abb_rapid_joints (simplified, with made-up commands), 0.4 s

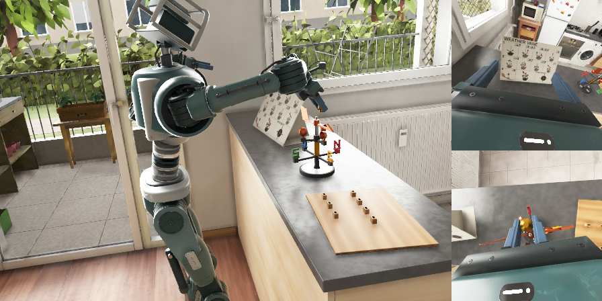R joints 106 26 -98 98 -109 73 70, 566 -60 253, 57 6 -82, 10 -99 0, 23. L joints -42 45 96 118 104 -72 159, 275 555 371, 95 -7 -29, -7 -100 0, 110. Torso joints 483. Base. Camera -75 -1347 612, 19 92 -33, 97 -23 -9
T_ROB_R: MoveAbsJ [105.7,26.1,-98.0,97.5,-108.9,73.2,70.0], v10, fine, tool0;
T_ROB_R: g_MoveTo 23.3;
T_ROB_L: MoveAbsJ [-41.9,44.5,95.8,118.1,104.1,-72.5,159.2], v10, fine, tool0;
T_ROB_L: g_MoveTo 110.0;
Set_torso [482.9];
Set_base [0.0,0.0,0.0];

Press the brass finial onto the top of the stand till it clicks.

T_ROB_R: MoveAbsJ [105.9,27.0,-98.0,100.1,-109.4,73.8,71.6], v30, fine, tool0;
T_ROB_R: g_MoveTo 0.1;
